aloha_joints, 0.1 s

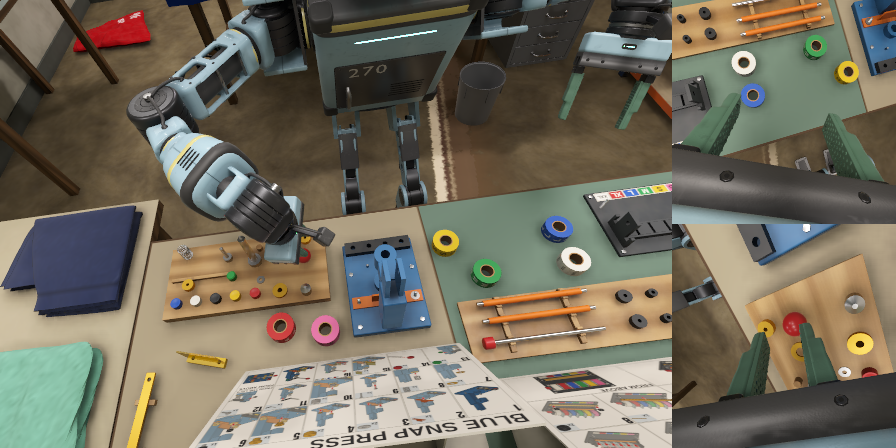R joints 116 45 -86 87 -74 98 -34, 519 -250 121, -25 16 -95, 94 -20 -28, 30. L joints 149 74 -94 129 -82 76 29, 448 280 279, 47 -25 -85, -46 -89 0, 78. Torso joints 397. Base. Camera 876 -165 734, -54 -2 -84, 11 99 -9
[2.592, 1.300, -1.640, 2.250, -1.436, 1.333, 0.515, 0.71, 2.028, 0.781, -1.497, 1.513, -1.299, 1.704, -0.589, 0.27, 0.397, 0.000, 0.000, 0.000]

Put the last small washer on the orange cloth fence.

[2.592, 1.300, -1.640, 2.250, -1.436, 1.333, 0.515, 0.71, 1.967, 0.857, -1.443, 1.452, -1.278, 1.689, -1.006, 0.27, 0.397, 0.000, 0.000, 0.000]
